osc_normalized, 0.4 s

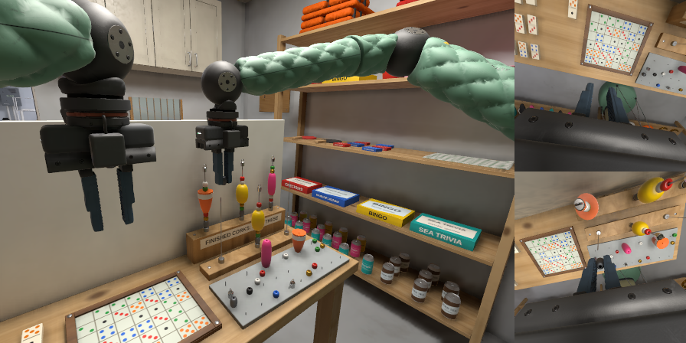R 696 172 244, -1 0 -100, 5 -100 0, 13. L 568 411 257, 0 0 -100, 5 -100 0, 24. Camera 215 438 401, 77 -58 -25, -60 -80 3

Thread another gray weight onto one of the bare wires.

[0.029, 0.016, -0.035, 0.000, 0.000, 0.000, 1.00, 0.000, 0.001, 0.000, 0.000, 0.000, 0.000, 0.56]
